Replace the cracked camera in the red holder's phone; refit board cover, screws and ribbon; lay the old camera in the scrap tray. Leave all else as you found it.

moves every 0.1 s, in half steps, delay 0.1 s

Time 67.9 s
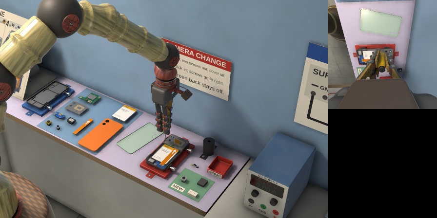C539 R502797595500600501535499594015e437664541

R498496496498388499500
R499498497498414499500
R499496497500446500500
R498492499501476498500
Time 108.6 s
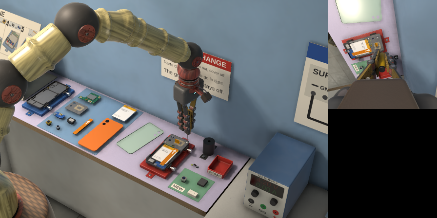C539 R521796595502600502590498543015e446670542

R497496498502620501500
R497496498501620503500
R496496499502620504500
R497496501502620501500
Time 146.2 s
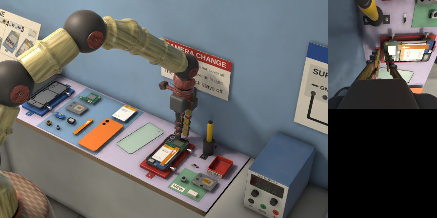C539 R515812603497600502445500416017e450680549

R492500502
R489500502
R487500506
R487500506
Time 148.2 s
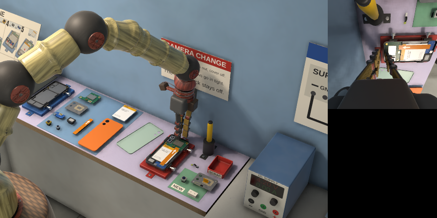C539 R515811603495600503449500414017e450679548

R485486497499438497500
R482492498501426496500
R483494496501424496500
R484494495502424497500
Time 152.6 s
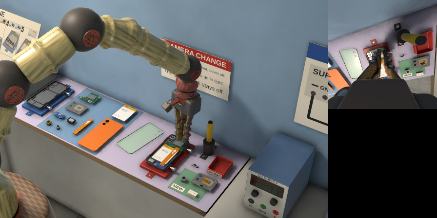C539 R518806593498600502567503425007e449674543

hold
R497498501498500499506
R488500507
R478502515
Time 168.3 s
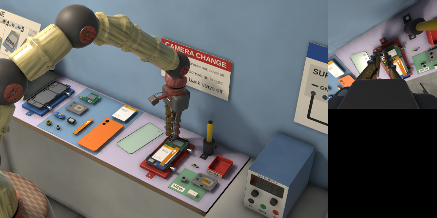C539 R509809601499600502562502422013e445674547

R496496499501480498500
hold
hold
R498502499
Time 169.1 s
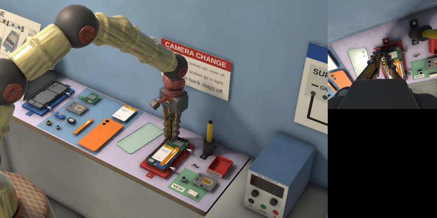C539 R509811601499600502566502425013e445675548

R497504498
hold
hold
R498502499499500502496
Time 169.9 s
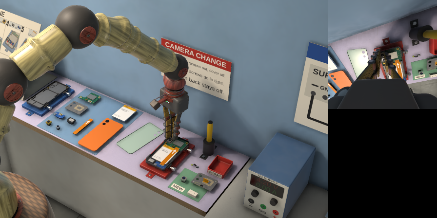C539 R509811602499600502566502425009e445676548

hold
hold
hold
R498500496500500500504
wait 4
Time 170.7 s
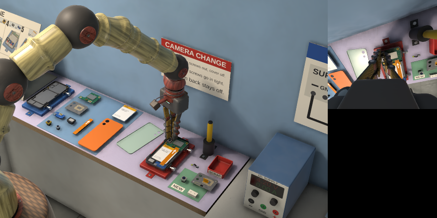C539 R509811601499600502566502425011e445676548

hold
R497498498
R497494498
hold
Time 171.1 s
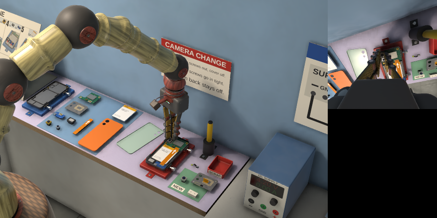C539 R509811601499600501566502425013e445676548

R497496498
R497500498
R498502499
hold
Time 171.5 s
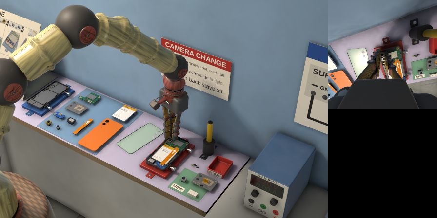C539 R508811601499600501566502425013e445675548

hold
R498496499
R498492499
R498494499
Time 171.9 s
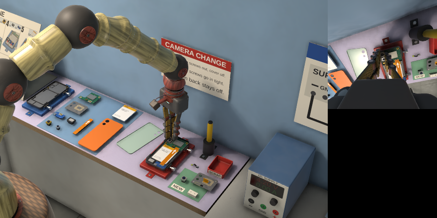C539 R509811601499600501566502425013e445675548

R498498499
R498502499
R498502499
hold
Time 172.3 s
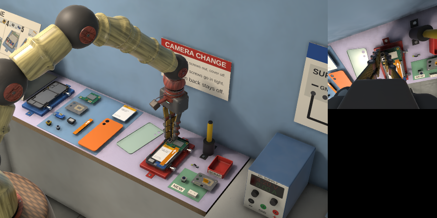C539 R509811601499600501566502425013e445676548

hold
hold
hold
R498496499
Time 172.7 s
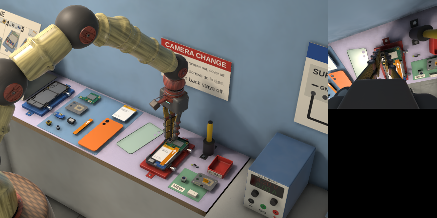C539 R509811601499600501566502425013e445676548

R499494497
hold
R498498499
R498500499
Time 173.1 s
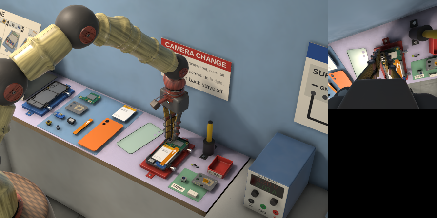C539 R509811601499600501566502425013e445675548

R498502499
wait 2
R498502499500500500497
hold
R498502499500500500497
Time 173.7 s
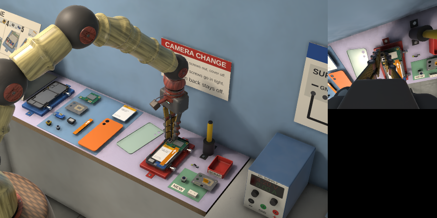C539 R509811601499600502566502425013e445676548

R498502499500500500497
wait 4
R499498497
R499496497
R498490499
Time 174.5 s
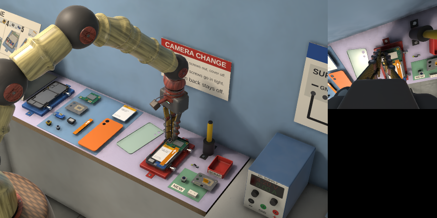C539 R509811601499600501567502425009e445676548

R497484498
R502474494
R510470488
R526478474
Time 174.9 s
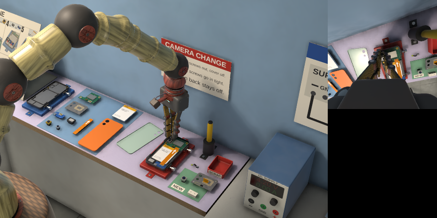C539 R510807600499600501566502425009e445674546

R539490463
R538498465
R528496475
R513496484
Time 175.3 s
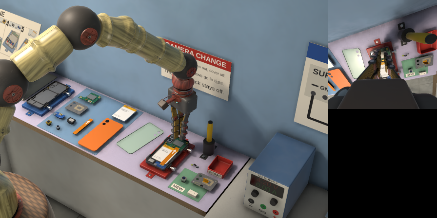C539 R517806594499600502566502425009e448675543

R502496494
hold
hold
hold
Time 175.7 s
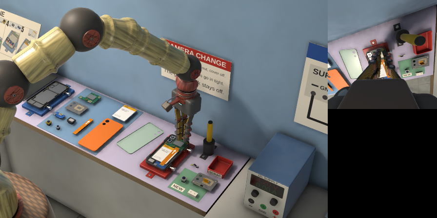C539 R518806593499600501566502425009e448675543

R488500507500500500504
R478502515
R465506527
R458506535
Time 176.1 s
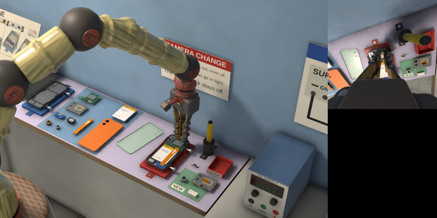C539 R515807596499600501566502425011e447675545

R461506530
R475502520
R488498507
hold
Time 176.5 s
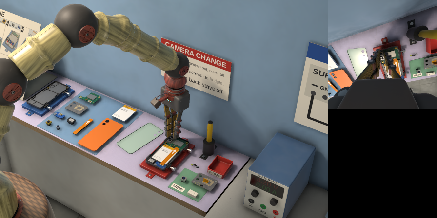C539 R509809601499600501567502425013e444674547

R498496499
hold
hold
hold
R499502497
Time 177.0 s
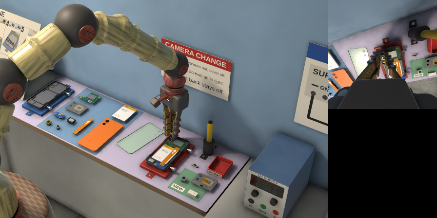C539 R509809601499600501566502425013e444674547

R499508497
R498508499
R498506499
R498504499
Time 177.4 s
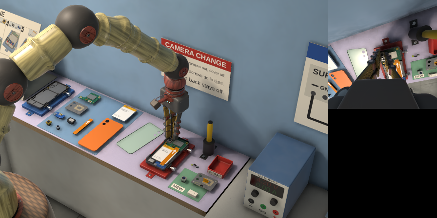C539 R509811601499600501566502425013e445676548

R497502498
hold
hold
R498502499500500500496
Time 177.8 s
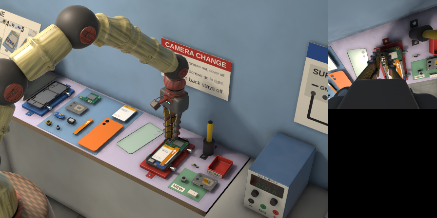C539 R509811601499600502566502425013e445676548

hold
hold
hold
hold
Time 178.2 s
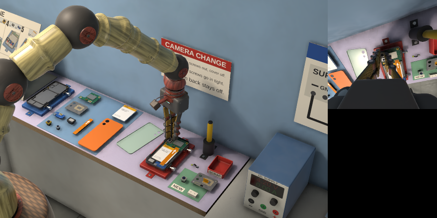C539 R509811601499600502566502425011e445676548

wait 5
R498500496500500500504
hold
hold
hold
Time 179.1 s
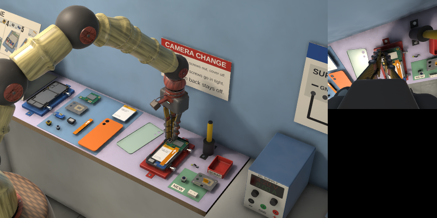C539 R509811601499600502566502425009e445676548

hold
hold
R497498498
R497494498
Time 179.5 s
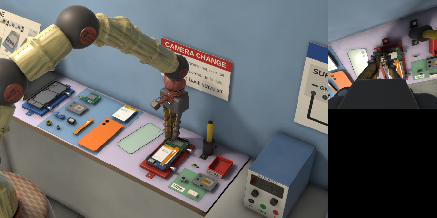C539 R509811601499600502566502425012e445676548

hold
R498496499
R498500499
R498502499
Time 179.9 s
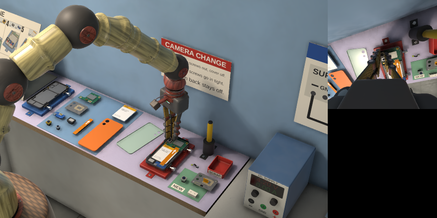C539 R509811601499600501566502425013e445676548

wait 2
R498502499500500500497
hold
R498502499500500500497
R498502499500500500497
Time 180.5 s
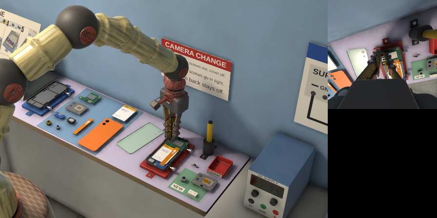C539 R509811601499600502567502425012e445676548

R497502498500500500497
hold
hold
hold
hold
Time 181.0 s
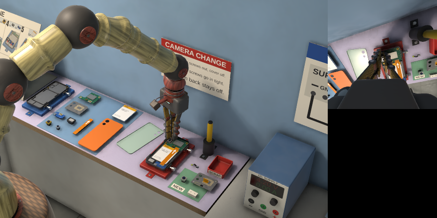C539 R509811601499600502567502425008e445676548

hold
R497498498
R497494498
R498490499
R499484497
R503476495
R510470488
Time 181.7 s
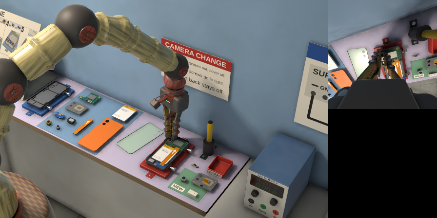C539 R509809601499600501567502425008e445674547

R526478474
R539488463
R538498465
R526498474
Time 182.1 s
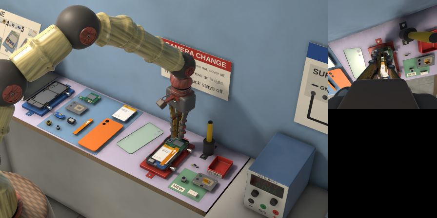C539 R516806595499600502567502425008e447674544

R513496484
hold
R497496501
hold
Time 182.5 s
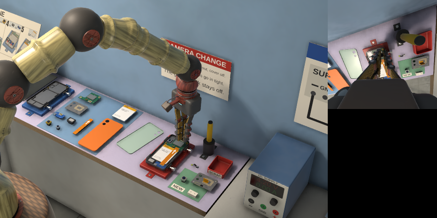C539 R518806593499600502567502425008e448675543

hold
hold
R506498487
R518500473
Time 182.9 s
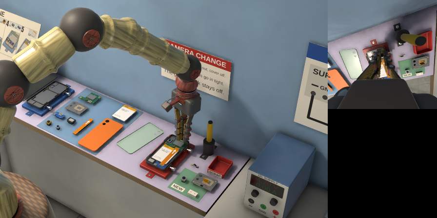C539 R518806593499600501567502425008e449675543

R539502452
R557502435
R572502430
R581500436
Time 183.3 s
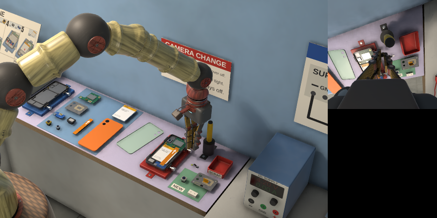C539 R532808579498600502567502425008e455678537

R580504445
R573506455
R553504468
R532500480
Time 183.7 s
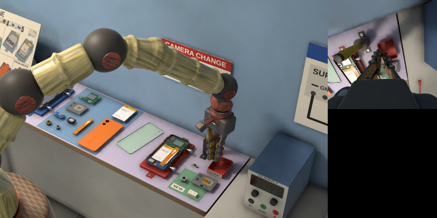C539 R547810570498600502566503425008e464685533

R511496491
hold
hold
hold
